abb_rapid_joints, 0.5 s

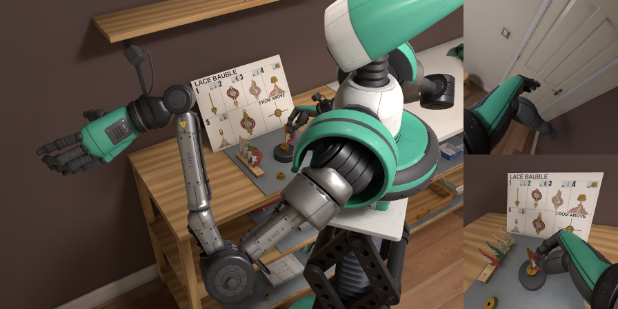R joints -54 37 30 110 68 -17 27, 314 -458 925, 45 44 -78, 76 -65 7, 0, tips 15 42 124, 23 53 126, 6 53 125, -11 42 56, -22 42 51. L joints 43 45 5 127 12 -105 112, 479 411 1441, 95 -9 -31, -6 -99 10, 96, tips 15 12 123, 21 -106 124, 4 -106 125, -13 -107 122, -28 -104 102. Torso joints 414. Base. Camera -84 892 1875, 35 -72 -60, -92 -39 -6
T_ROB_R: MoveAbsJ [-53.7,37.4,29.9,110.2,68.3,-17.1,27.0], vmax, fine, tool0;
T_ROB_R: g_MoveTo 0.0;
T_ROB_R: Set_thumb [14.5,41.8,123.9];
T_ROB_R: Set_index [23.1,53.2,125.6];
T_ROB_R: Set_middle [6.3,53.5,124.6];
T_ROB_R: Set_ring [-10.5,42.2,56.0];
T_ROB_R: Set_little [-22.0,41.6,51.3];
T_ROB_L: MoveAbsJ [42.6,45.1,4.9,127.0,12.1,-105.1,112.2], vmax, fine, tool0;
T_ROB_L: g_MoveTo 96.0;
T_ROB_L: Set_thumb [15.0,12.0,123.1];
T_ROB_L: Set_index [21.1,-105.7,124.2];
T_ROB_L: Set_middle [4.0,-106.2,125.3];
T_ROB_L: Set_ring [-12.6,-106.9,121.5];
T_ROB_L: Set_little [-28.1,-104.4,102.2];
Set_torso [413.9];
Set_base [0.0,0.0,0.0];

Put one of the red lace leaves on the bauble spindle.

T_ROB_R: MoveAbsJ [-53.6,37.6,29.5,109.8,68.6,-16.8,26.7], vmax, fine, tool0;
T_ROB_R: g_MoveTo 0.3;
T_ROB_R: Set_thumb [14.5,40.7,123.9];
T_ROB_R: Set_index [23.3,54.2,125.6];
T_ROB_R: Set_middle [6.2,54.5,124.7];
T_ROB_R: Set_ring [-10.5,41.4,56.0];
T_ROB_R: Set_little [-21.4,40.8,52.1];
